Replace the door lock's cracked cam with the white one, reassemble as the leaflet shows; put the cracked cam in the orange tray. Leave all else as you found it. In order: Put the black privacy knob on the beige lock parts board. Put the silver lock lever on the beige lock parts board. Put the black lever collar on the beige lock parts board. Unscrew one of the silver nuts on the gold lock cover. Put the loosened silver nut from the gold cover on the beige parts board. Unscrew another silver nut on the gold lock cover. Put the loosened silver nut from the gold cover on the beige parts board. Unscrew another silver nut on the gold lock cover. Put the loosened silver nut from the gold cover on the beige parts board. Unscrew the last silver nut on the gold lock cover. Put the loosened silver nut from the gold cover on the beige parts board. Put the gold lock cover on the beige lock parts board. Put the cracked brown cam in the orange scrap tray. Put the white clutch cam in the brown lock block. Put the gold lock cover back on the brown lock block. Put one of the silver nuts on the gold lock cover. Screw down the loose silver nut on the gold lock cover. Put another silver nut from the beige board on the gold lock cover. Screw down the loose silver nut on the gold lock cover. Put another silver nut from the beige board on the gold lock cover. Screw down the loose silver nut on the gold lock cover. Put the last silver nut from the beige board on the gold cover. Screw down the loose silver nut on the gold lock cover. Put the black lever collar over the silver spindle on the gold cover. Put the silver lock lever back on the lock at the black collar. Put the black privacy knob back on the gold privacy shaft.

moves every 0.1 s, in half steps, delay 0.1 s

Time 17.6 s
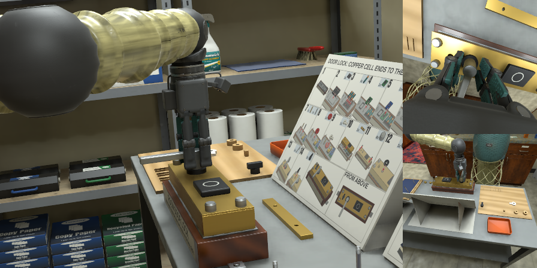C512 R491564513501600500522500403038e459507397

hold
hold
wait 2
R500494502
R500490502
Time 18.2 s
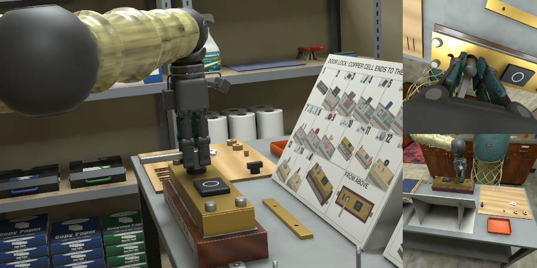C512 R491564513500600500522500403024e459507397

R500484502
R500482500
R500480500
R500478500
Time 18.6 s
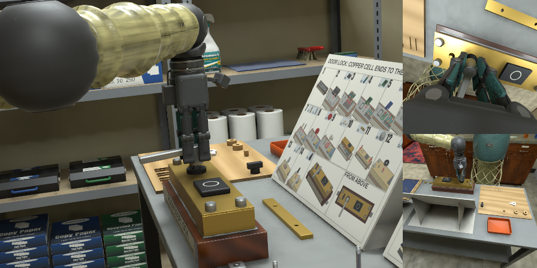C512 R491561513501600500522500403024e459505397

R498476502e500496498
R498474502
R500484500
R500492500
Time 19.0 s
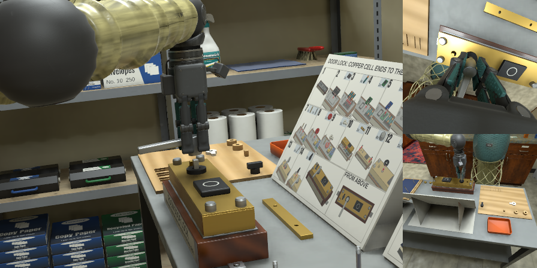C512 R491556513501600500522500403024e459504397

hold
hold
R502500514
R507500529
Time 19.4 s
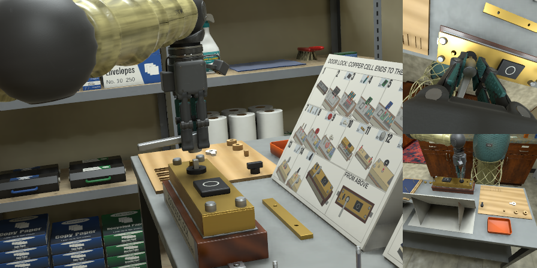C512 R492556515501600500522500403024e460503398

R513500553500500498500e531498541
R518500572501500496500e540502558
R523504589501500496500e549500577
R525506599501500496500e551496587
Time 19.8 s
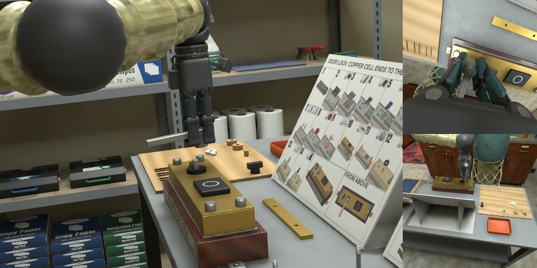C512 R496556529502600501522500402024e468503411

R525508603501500494500e550502595
R525512603501500494500e544504592
R525514601501500494500e540506595
R525518601501500496500e534508594
